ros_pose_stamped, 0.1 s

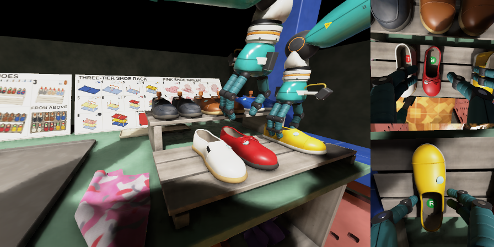R 582 -309 73, 1 0 -100, -38 93 0, 57, tips 0 -38 145, 12 36 146, -12 37 147. L 520 -143 145, 20 7 -98, 35 -94 1, 58, tips 0 38 145, 12 -36 146, -12 -37 146. Base. Head 0 15. Camera 190 0 202, 97 0 -26, 0 -100 0
right_pose: {position: {x: 0.5818, y: -0.3086, z: 0.0733}, orientation: {x: -0.193, y: 0.981, z: -0.001, w: 0.003}}
right_gripper: {position: 0.0571}
right_thumb: {thumb_x: 0.0000, thumb_y: -0.0375, thumb_z: 0.1453}
right_index: {index_x: 0.0115, index_y: 0.0364, index_z: 0.1463}
right_middle: {middle_x: -0.0115, middle_y: 0.0369, middle_z: 0.1466}
left_pose: {position: {x: 0.5200, y: -0.1427, z: 0.1447}, orientation: {x: -0.978, y: -0.180, z: -0.106, w: 0.014}}
left_gripper: {position: 0.0577}
left_thumb: {thumb_x: 0.0000, thumb_y: 0.0382, thumb_z: 0.1454}
left_index: {index_x: 0.0115, index_y: -0.0363, index_z: 0.1463}
left_middle: {middle_x: -0.0115, middle_y: -0.0369, middle_z: 0.1461}
base: {forward: 0.0000, left: 0.0000, turn_left: 0.000}
head: {pan: -0.001, tilt: 0.263}

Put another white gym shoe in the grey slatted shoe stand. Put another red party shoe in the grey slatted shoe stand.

right_pose: {position: {x: 0.5806, y: -0.3030, z: 0.1007}, orientation: {x: -0.214, y: 0.977, z: -0.001, w: 0.004}}
right_gripper: {position: 0.0577}
right_thumb: {thumb_x: 0.0000, thumb_y: -0.0378, thumb_z: 0.1453}
right_index: {index_x: 0.0115, index_y: 0.0360, index_z: 0.1464}
right_middle: {middle_x: -0.0115, middle_y: 0.0364, middle_z: 0.1466}
left_pose: {position: {x: 0.5188, y: -0.1402, z: 0.2040}, orientation: {x: -0.977, y: -0.184, z: -0.105, w: 0.015}}
left_gripper: {position: 0.0579}
left_thumb: {thumb_x: 0.0000, thumb_y: 0.0380, thumb_z: 0.1454}
left_index: {index_x: 0.0115, index_y: -0.0367, index_z: 0.1463}
left_middle: {middle_x: -0.0115, middle_y: -0.0366, middle_z: 0.1461}
